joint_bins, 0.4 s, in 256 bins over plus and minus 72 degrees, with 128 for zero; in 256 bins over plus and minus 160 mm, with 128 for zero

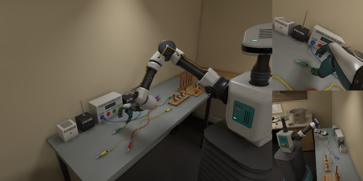R joints -26 133 112 -130 62 -33, 463 -484 85, 31 -21 -93, 25 -92 29, 47, tips 15 16 124, 24 78 125, 6 78 125, -10 40 66, -21 39 60. Torso joints 227. Base. Camera 788 342 661, -42 -82 -40, -88 47 -4

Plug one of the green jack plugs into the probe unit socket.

128 129 129 128 129 129 126 128 128 128 128 128 128 128 128 128 128 128 128 128 128 128 128 128 126 128
